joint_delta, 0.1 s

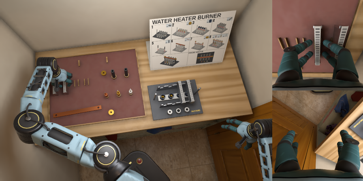R joints 77 18 -71 72 -106 100 141, 547 -77 135, 0 0 -100, 0 100 0, 112, tips 19 -66 131, 19 66 131, -19 66 131, -19 -66 131. L joints 78 122 -104 78 102 -68 -83, 124 708 49, 0 -1 -100, -81 59 0, 26, tips 18 21 131, 19 -21 131, -19 -21 131, -19 21 131. Torso joints 713. Base. Camera 150 175 1077, 21 22 -95, 73 -68 0

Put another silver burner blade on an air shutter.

R500500500500500500500500 L500499497499500503501497t500498500i500502500m500502500r500498500 B500500500
